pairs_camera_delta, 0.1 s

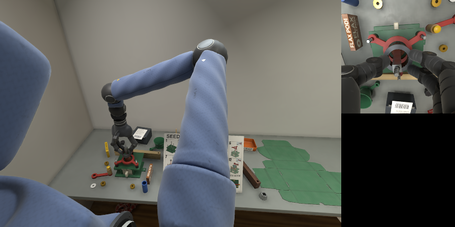R -251 202 899, 1 86 51, -98 -9 17, 31, tips 0 -26 177, 15 28 178, -15 28 178. Base. Camera 798, -1 -86 -51

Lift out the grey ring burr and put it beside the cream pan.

position x=+0 y=-35 z=-21 rotation rx=-0.1 ry=+0.0 rz=-0.1 grip=-15 thumb thumb_x=+0 thumb_y=+39 thumb_z=-21 index index_x=+0 index_y=-33 index_z=-13 middle middle_x=+0 middle_y=-32 middle_z=-13 | base forward=+0 left=+0 turn_left=+0.0
